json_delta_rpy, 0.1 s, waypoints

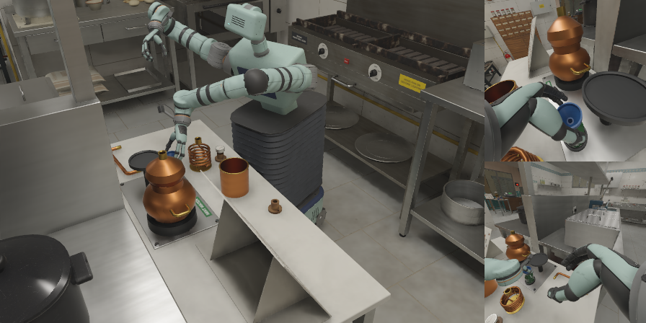R 498 -218 381, 11 66 -74, 99 -17 -1, 46, tips 13 10 105, 18 69 105, 3 68 105. L 685 29 114, 48 -24 -84, -33 -94 8, 64, tips 13 -1 105, 18 -77 106, 3 -78 105. Base. Camera 1494 1121 927, -62 -57 -54, -66 75 -3

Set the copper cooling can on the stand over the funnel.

{"right": {"position": {"x": -0.3, "y": 0.5, "z": 0.3}, "rotation": {"roll": 0.1, "pitch": 0.1, "yaw": -0.4}, "grip": 0.58, "thumb": {"thumb_x": 0.1, "thumb_y": -0.9, "thumb_z": 0.0}, "index": {"index_x": -0.1, "index_y": 0.6, "index_z": 0.9}}, "left": {"position": {"x": -11.3, "y": 10.3, "z": 35.4}, "thumb": {"thumb_x": 0.1, "thumb_y": 0.0, "thumb_z": 0.0}, "index": {"index_x": -0.1, "index_y": 0.4, "index_z": 0.0}, "middle": {"middle_x": 0.1, "middle_y": 0.6, "middle_z": 0.0}}, "base": {"forward": -0.1, "left": -0.2, "turn_left": 0.0}}
